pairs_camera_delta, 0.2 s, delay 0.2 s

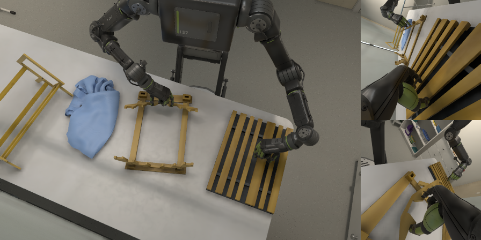R -84 -74 1366, -2 67 74, 100 4 -1, 52, tips 15 1 124, 15 91 125, 6 44 63, -10 42 56, -22 41 51. L 355 163 1255, -17 75 64, 93 33 -14, 27, tips 15 -18 124, 16 -76 125, 6 -44 74, -10 -40 66, -22 -39 60. Base. Camera 2009, -1 -44 -90

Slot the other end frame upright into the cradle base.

R: position x=+3 y=-27 z=-1 rotation rx=-16.5 ry=+0.1 rz=+1.7 grip=-16 thumb thumb_x=+1 thumb_y=+19 thumb_z=+0 index index_x=+1 index_y=-19 index_z=+0 middle middle_x=+0 middle_y=+0 middle_z=+0 ring ring_x=+0 ring_y=+0 ring_z=+0 little little_x=+0 little_y=+0 little_z=+0 | L: position x=+0 y=-1 z=+0 grip=-1 thumb thumb_x=+0 thumb_y=+0 thumb_z=+0 index index_x=+0 index_y=+0 index_z=+0 middle middle_x=+0 middle_y=+0 middle_z=-1 ring ring_x=+0 ring_y=+0 ring_z=+0 little little_x=+0 little_y=+0 little_z=+0 | base forward=+0 left=+0 turn_left=+0.0
